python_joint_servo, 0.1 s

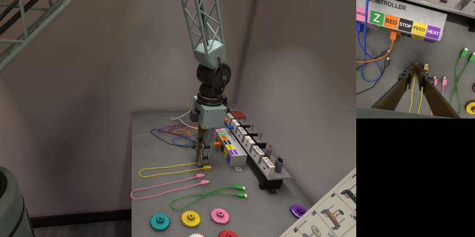R joints 23 43 114 0 23 17, 673 -274 28, 0 0 -100, -64 -77 0, 15. Torso joints 166. Base. Camera -18 -588 573, 75 48 -45, 56 -82 8
arm.servo_j([0.401, 0.746, 1.993, -0.008, 0.404, 0.305])
arm.gripper.move(0.015)
torso.move(0.166)
base.move(0.000, 0.000, 0.000)

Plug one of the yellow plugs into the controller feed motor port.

arm.servo_j([0.401, 0.737, 1.993, -0.008, 0.413, 0.305])
arm.gripper.move(0.000)
